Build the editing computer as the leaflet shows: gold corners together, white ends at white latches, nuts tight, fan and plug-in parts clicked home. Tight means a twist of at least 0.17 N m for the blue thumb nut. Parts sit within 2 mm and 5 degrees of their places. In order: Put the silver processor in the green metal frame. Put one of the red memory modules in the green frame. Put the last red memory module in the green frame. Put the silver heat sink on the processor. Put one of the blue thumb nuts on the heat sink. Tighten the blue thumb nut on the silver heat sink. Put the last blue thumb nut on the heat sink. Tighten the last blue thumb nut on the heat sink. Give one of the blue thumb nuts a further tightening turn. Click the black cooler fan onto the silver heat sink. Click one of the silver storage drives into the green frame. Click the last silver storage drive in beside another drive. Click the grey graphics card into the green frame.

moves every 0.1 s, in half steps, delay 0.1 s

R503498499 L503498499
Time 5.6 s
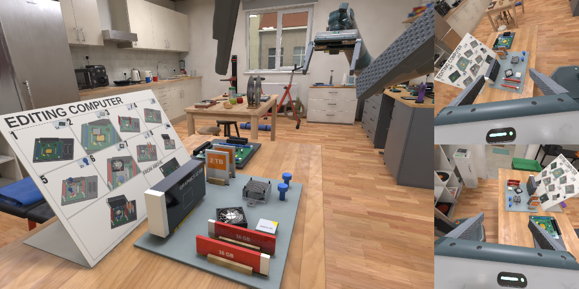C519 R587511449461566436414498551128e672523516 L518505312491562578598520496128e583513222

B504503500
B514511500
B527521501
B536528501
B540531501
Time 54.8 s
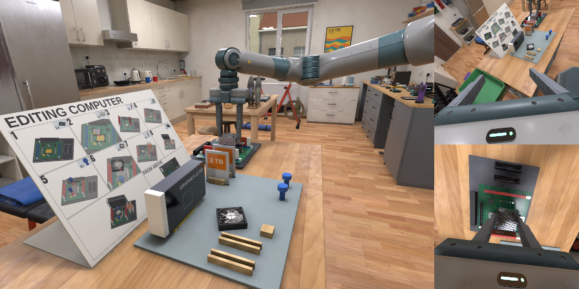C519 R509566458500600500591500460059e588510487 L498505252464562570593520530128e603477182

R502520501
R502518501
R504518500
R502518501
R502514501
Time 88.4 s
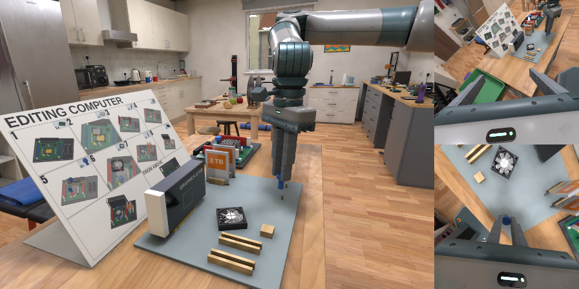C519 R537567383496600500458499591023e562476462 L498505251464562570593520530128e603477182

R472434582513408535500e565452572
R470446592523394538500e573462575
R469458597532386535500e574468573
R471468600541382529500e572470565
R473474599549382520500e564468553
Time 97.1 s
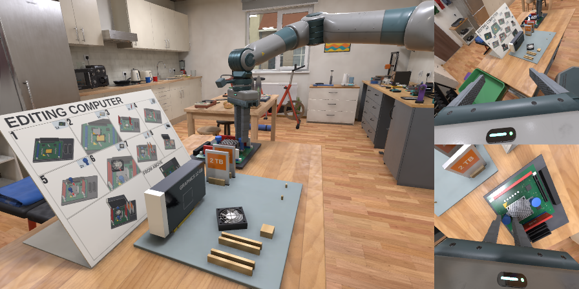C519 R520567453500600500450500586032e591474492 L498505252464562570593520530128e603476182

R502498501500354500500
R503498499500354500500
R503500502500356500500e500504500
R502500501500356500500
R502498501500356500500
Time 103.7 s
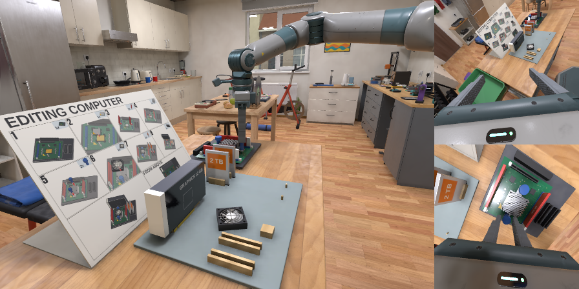C519 R520567453500600500496500600032e591473492 L498505252464562570593520530128e603477182

R503498499500348500500e497506498
R504498500500348500500
R502498501500348500500
R502498501500350500500e498504499
R502500501500350500500
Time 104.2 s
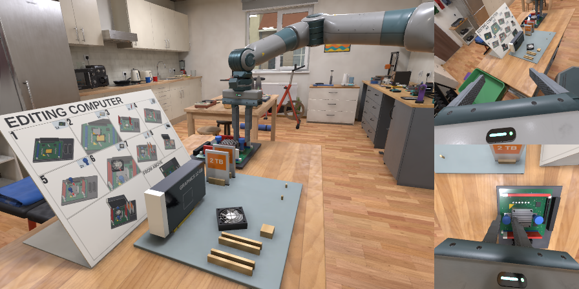C519 R520567453500600500410500544032e592475492 L498505252464562570593520530128e603477182

R502500501500350500500
R502498501500350500500
R503498502500352500500e498504499
R503498502500354500500 Le497498501
R503498502500356500500
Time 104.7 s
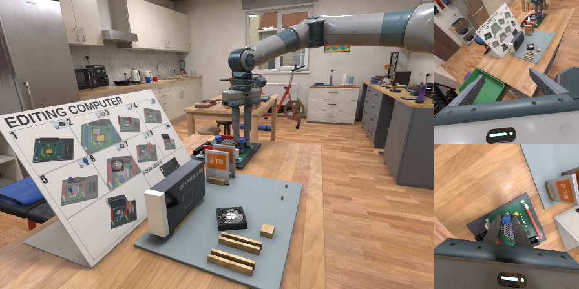C519 R520567453500600500418500442032e592476493 L498505252464562570593520530128e603478182

R502498501500356500500
R502500501500358500500
R502500501500364500500
R503500502500374500500e497504498
R503498502500406500500
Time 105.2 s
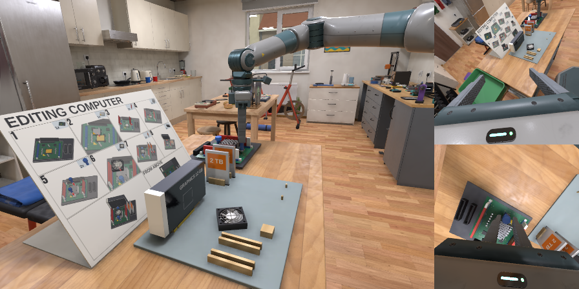C519 R520567453500600500505500400032e592477493 L498505252464562570593520530128e603477182

R502498501500446500500
hold
hold
hold
hold
R503498502500536500467
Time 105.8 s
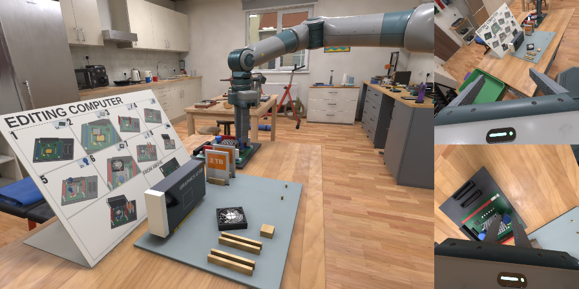C519 R520567453500600500537500407032e592477493 L498505252464562570593520530128e603477182

R502498501500574500500
R502498501500610500500
R502498501500628500500e495498497
R502498501502638501500
R503498499502642501500e493494496
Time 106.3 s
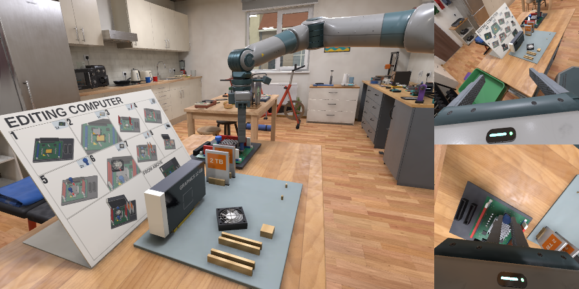C519 R520567453500600500496500400023e592477493 L498505252464562570593520530128e603477182

R503498499500644500500 Le497508501
R503498499500644500500e494490494
R503498499500644500500
R503498499500644500500
R503498499500644500500
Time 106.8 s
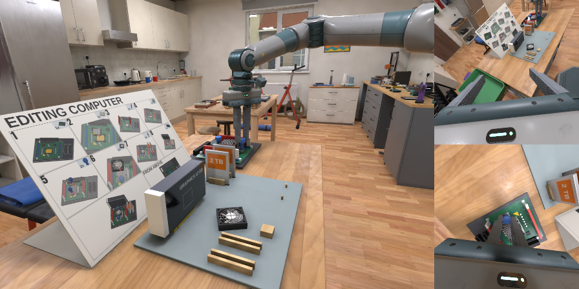C519 R520567453500600500408500460023e592476493 L498505252464562570593520530128e603477182

R501498498500644500500e493494496
R501498498500644500500
R501498498500644500500
R500498500499646502500e497496498
R500498500499648502500 Le494510501
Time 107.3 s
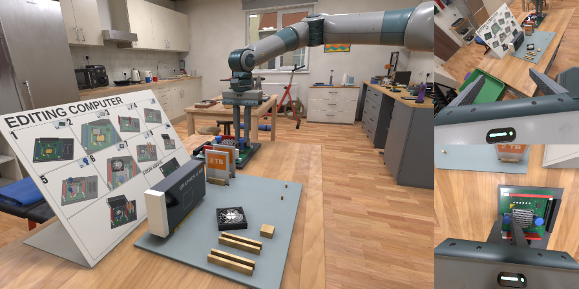C519 R520567453500600500418500558023e592475492 L498504252464562570593520530128e603476182

R500498500499650502500e494488494
R500498500499650502500
R500498500499652502500
R500498500500652500500
R500498500500652500500
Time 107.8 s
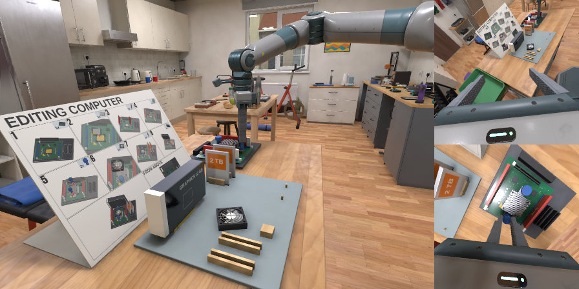C519 R520567453500600500511500599023e591473492 L498505252464562570593520530128e603476182

R499498502500650500500e493494496
R499500502502650501500 Le498510499
R499500502502652501500
R499500502502652501500e493490493
R501500503500652500500 Le497508501
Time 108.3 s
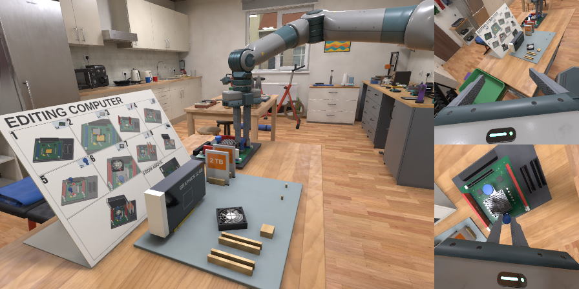C519 R520567453500600500593500537023e591472491 L498504252464562570593520530128e603476182

R501500503500646500500
R501500503500634500500
R502500501500608500500e494488494
R502500501500566500500
R502500501500532500500
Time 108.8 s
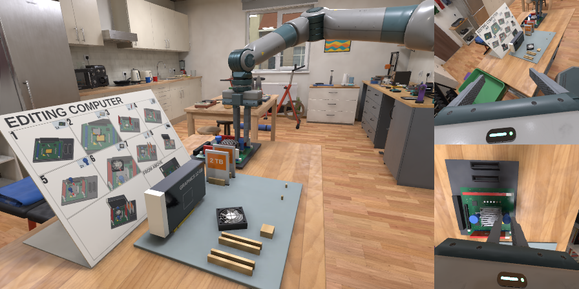C519 R520567453500600500582500442023e590470491 L498505252464562570593520530128e603477182

hold
hold
hold
R502498501500466500510
R502498501500430500509
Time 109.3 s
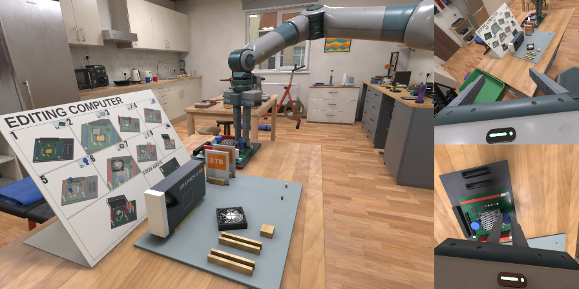C519 R520567453500600500573500432023e590469490 L498505252464562570593520530128e603477182

R502498501500392500500
R503498502500372500500
R503498502500362500500e499512502
R503498502500358500500
R502498501500358500500
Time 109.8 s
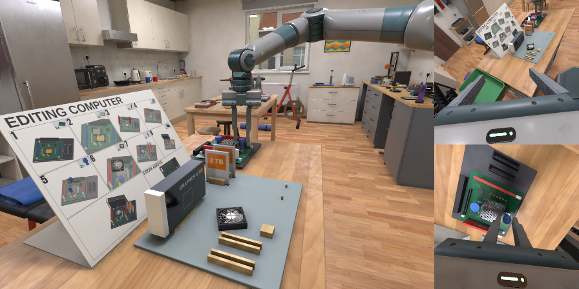C519 R520567453500600500600500495032e591471491 L498505252464562570593520530128e603476182

R503498502500358500500e500506500
R502500501499358502500
R502498501499356502500
R502498501500356500500
R502498501500356500500e496508500
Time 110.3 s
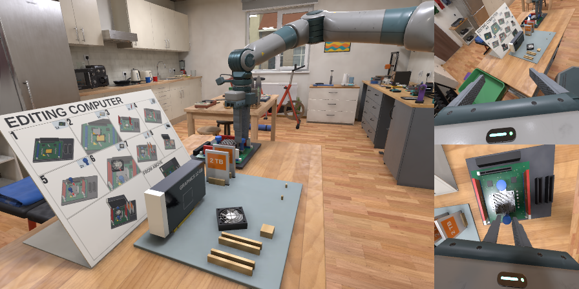C519 R520567453500600500557500582032e591473492 L498505252464562570593520530128e603477182

R503500502500356500500 Le497500501
R502498501500356500500e498502499
R504500500500356500500
R503498499500358500500
R502498501500358500500
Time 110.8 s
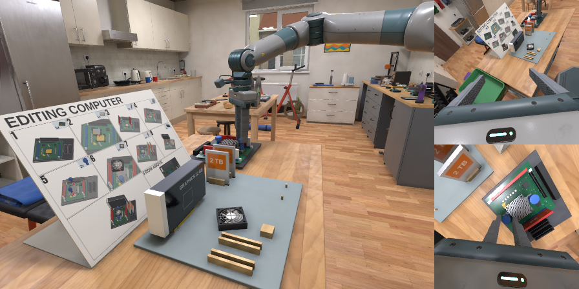C519 R520567453500600500459500591032e591474492 L498505252464562570593520530128e603477182

R502500501500358500500e497504498
R502500501500356500500
R502498501500358500500
R503498499500368500500
R503498502500384500500
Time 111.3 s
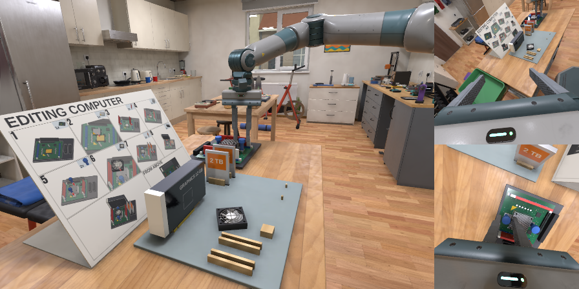C519 R520567453500600500401500512032e592475492 L498505252464562570593520530128e603477182

R503498502500422500500e497500498
R503498502500458500500
R502498501
hold
hold
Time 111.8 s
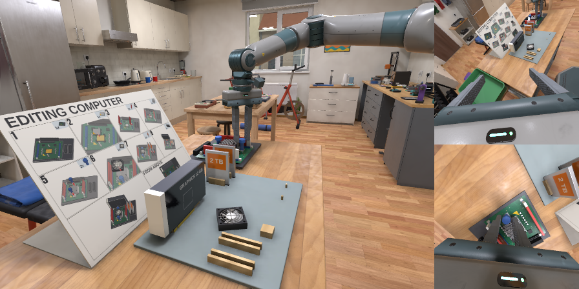C519 R520567453500600500408500460032e592476493 L498505252464562570593520530128e603477182

hold
R502500501500536500468
R502500501500572500500
R502498501500606500500
R502498501500624500500e495496497
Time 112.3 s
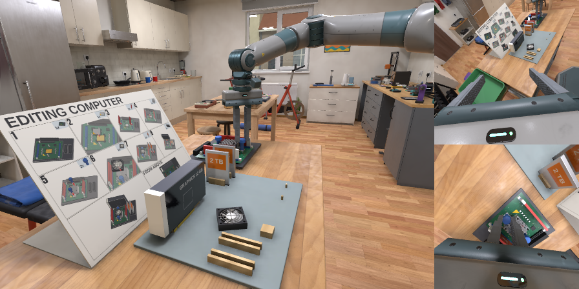C519 R520567453500600500402500482023e592476493 L498504252464562570593520530128e603477182

R502500501500634500500
R502500501500638500500
R502500501499638502500e493496496
R502500501499638502500 Le497508501
R502500501499638502500
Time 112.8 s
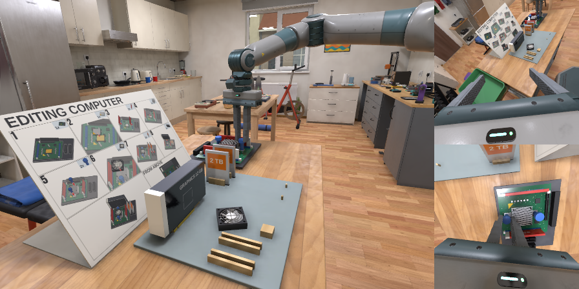C519 R520567453500600500428500569022e592475492 L498505252464562570593520530128e603476182

R502500501500638500500e494490494
R502500501500638500500
R502500501500636500500
R502500501500630500500
R502500501500618500500
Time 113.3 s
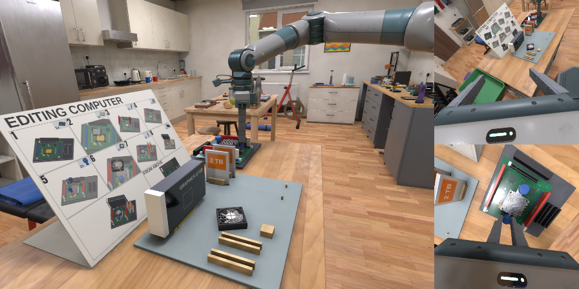C519 R520567453500600500517500598022e591473492 L498505252464562570593520530128e603477182

R502500501500598500500
R502500501500576500500
R502500501500548500500
hold
hold
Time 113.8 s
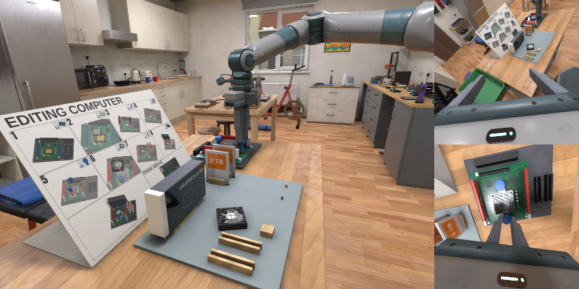C519 R520567453500600500567500574023e591473492 L498505252464562570593520530128e603477182

hold
hold
R503500499500534500500e493494496
R503500499500566500500 Le498508499
R502500501500580500500
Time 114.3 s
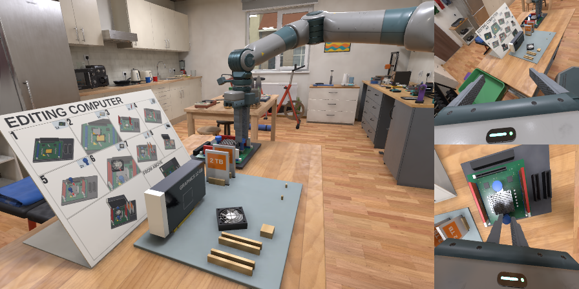C519 R520567453500600500572500569023e591473492 L498505252464562570593520530128e603477182

R500500500500574500500
R502500501500548500500
R502500501500526500500
hold
hold
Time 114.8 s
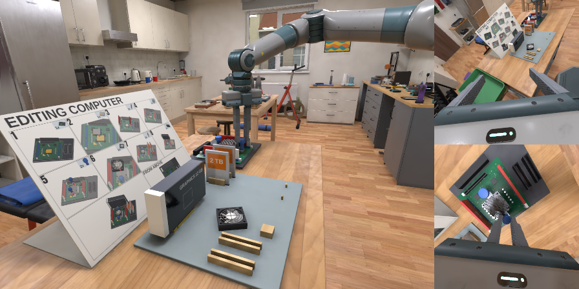C519 R520567453500600500595499532023e591472491 L498505252464562570593520530128e603477182

hold
R502498501499470502510
R502498501499438502509
R502498501499402502500e498504499
R502498501500384500500 Le497504501
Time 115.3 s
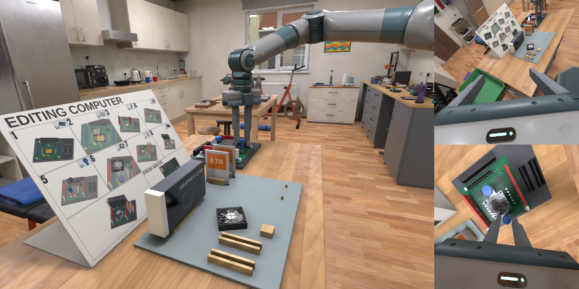C519 R520567453500600500587500550032e591472492 L498505252464562570593520530128e603477182

R502498501500374500500
R503498499500370500500
R502500501500370500500
R502498501499368502500
R502498501499368502500e498504499
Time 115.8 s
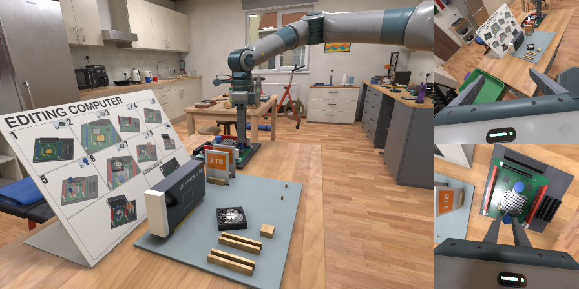C519 R520567453500600500515500599032e591473492 L498505252464562570593520530128e603477182

R503498502500370500500
R503500502500380500500
R502498501500394500500
R502498501500428500500
hold
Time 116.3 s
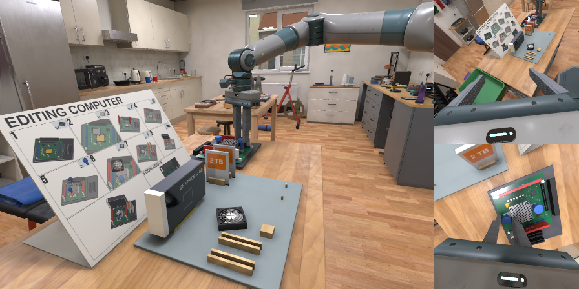C519 R520567453500600500435500576032e591474492 L498505252464562570593520530128e603478182

hold
hold
hold
hold
R502500501499530502468
R502500501499556502500
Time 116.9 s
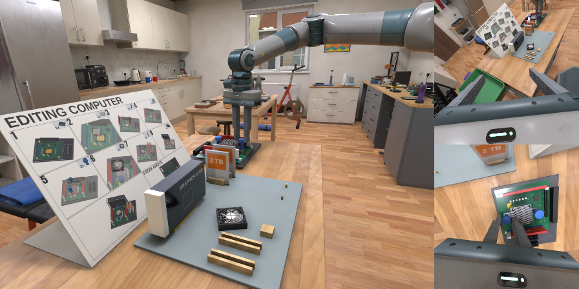C519 R520567453500600500428500569029e591475492 L498505252464562570593520530128e603478182

R502500501500570500500e493496496
R502500501500564500500
R502500501500544500500
hold
hold
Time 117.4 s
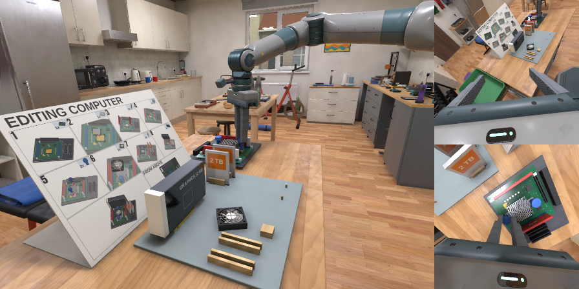C519 R520567453500600500459500591023e591474492 L498505252464562570593520530128e603477182

R503500502500504500500
hold
hold
R503500502500522500500
R503500502500542500500
R503500502500550500500
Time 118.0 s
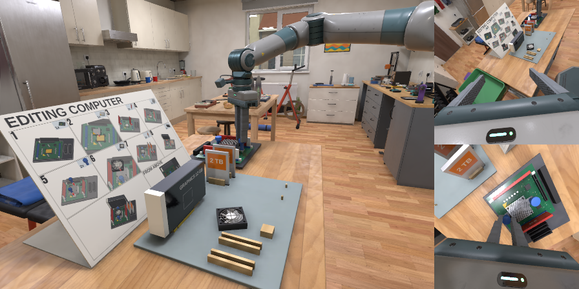C519 R520567453500600500463500593023e591474492 L498505251464562570593520530128e603477182

R502500501500546500500
R502500501500532500500
hold
hold
hold
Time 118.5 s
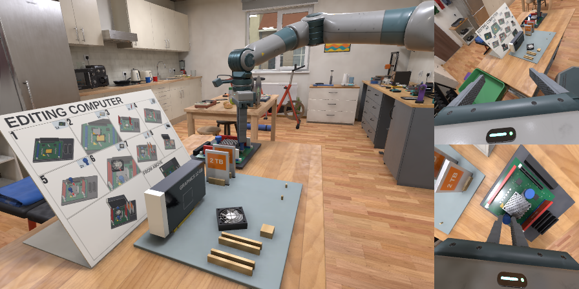C519 R520567453500600500489500599023e591474492 L498505252464562570593520530128e603477182

hold
R502500501500528500500e496492495
R502500501500554500500 Le497508501
R504500500500568500500
R503500499500562500500
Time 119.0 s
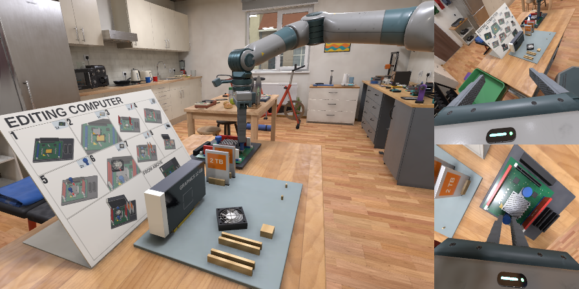C519 R520567453500600500502500600023e591473492 L498505252464562570593520530128e603478182

R503500499499542502500
hold
hold
R502500501500504500500
hold
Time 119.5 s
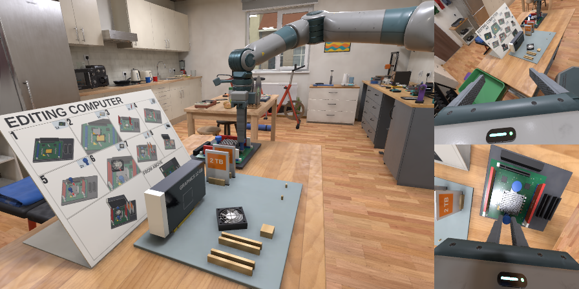C519 R520567453500600500529500596023e591473492 L498505252464562570593520530128e603477182

hold
R502500501500522500500
R502500501500542500500
R503500499500552500500
R503500499500548500500
R503500499500532500500
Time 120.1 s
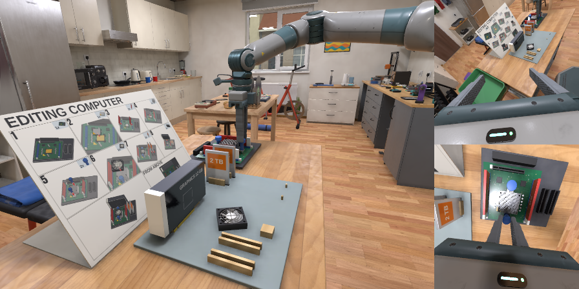C519 R520567453500600500541500591023e591473492 L498505252464562570593520530128e603477182

hold
hold
hold
hold
R502500501499532502500
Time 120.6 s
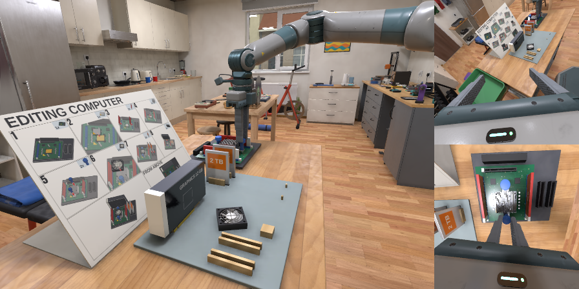C519 R520567453500600501556499583023e591473492 L498505252464562570593520530128e603477182

R502500501499562502500
R502500501499576502500
R502500501500570500500e493496496
R502500501500546500500
hold
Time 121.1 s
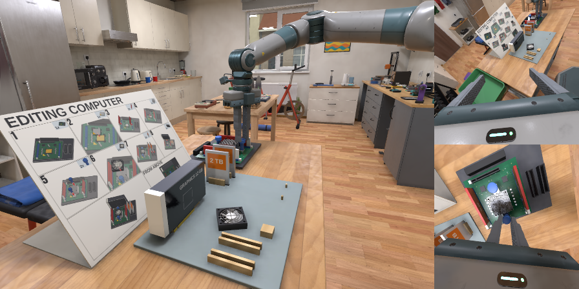C519 R520567453500600500583500555023e591472492 L498505252464562570593520530128e603477182

hold
hold
hold
R502500501500536500500
R502500501500566500500
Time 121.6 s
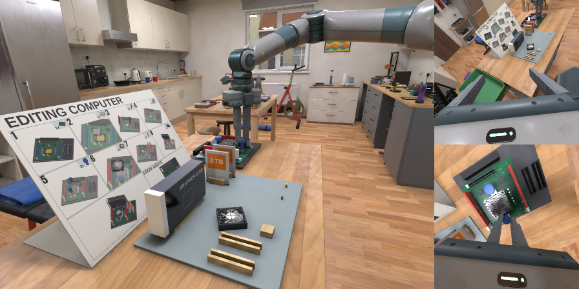C519 R520567453500600500587500550022e591472492 L498505252464562570593520530128e603476182

R503500499499580502500e496492495
R501500498499572502500
R500500500499550502500
hold
hold
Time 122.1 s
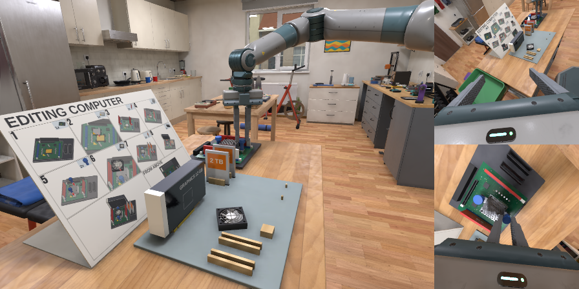C519 R520567453500600500600500507023e591471491 L498505252464562570593520530128e603477182

hold
hold
R502498501500464500510
R502498501500426500509
R502498501500386500500
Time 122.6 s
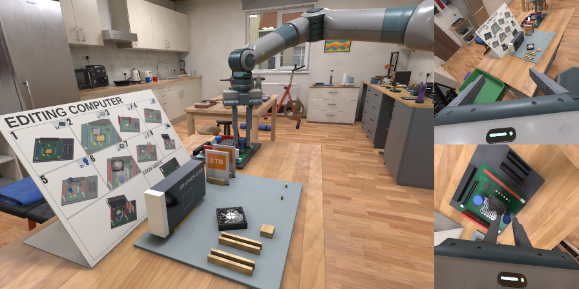C519 R520567453500600500599500513033e591471491 L498505252464562570593520530128e603477182

R503498502500368500500
R503498502500358500500e499510502
R502500501500354500500
R502500501500354500500e497502498
R502500501500354500500
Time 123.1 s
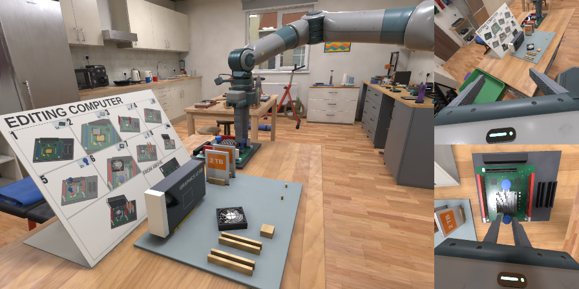C519 R520567453500600500547500589032e591473492 L498504252464562570593520530128e603476182

R502498501499354502500
R502498501500352500500
R503498502500358500500e499510502
R504498500500368500500 Le497502501
R502500501498400499500
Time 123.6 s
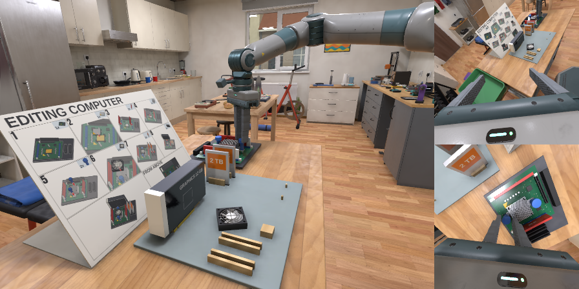C519 R520567453500600501456499590032e592474492 L498505252464562570593520530128e603477182

R502500501500442500500
R502498501500476500500
hold
hold
R502498501
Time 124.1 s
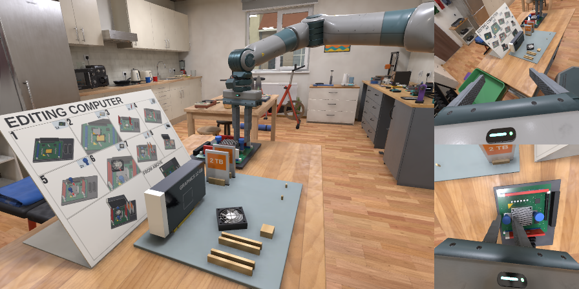C519 R520567453500600500422500562032e592475492 L498505252464562570593520530128e603477182

R502500501
R502506501e493498496
R502510501
hold
hold
hold
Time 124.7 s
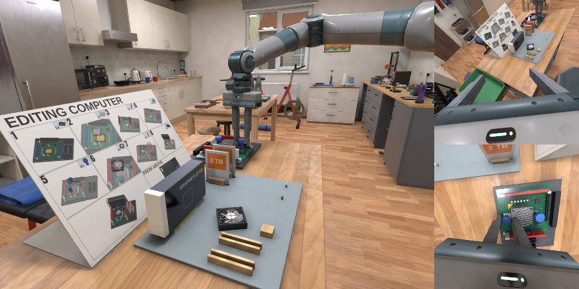C519 R520568453500600500422500562032e591475492 L498505252464562570593520530128e603476182

R503500502500504500468
R503500502500530500500
R502500501500560500500
R502500501500574500500
R502500501499570502500
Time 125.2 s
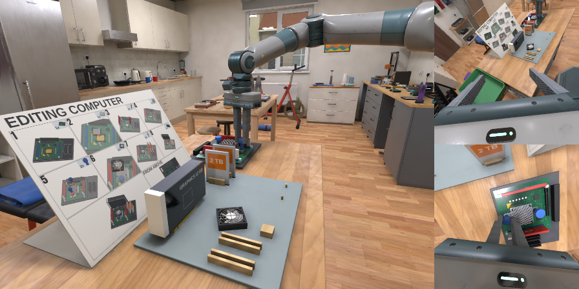C519 R520569453500600500435500576024e591475492 L498505251464562570593520530128e603476182

R502498501499546502500
R503500502500526500500
hold
hold
hold
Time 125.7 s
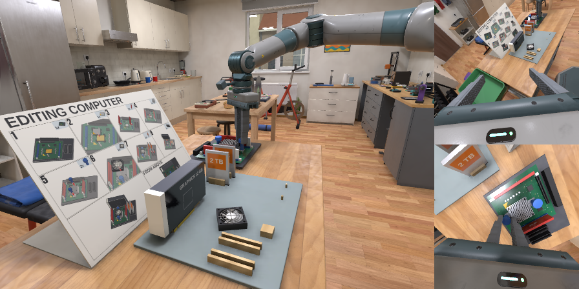C519 R520569453500600500456500590023e591475492 L498505252464562570593520530128e603476182

R502498501500502500510
R502498501500502500509
hold
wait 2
R502492501
R502484501
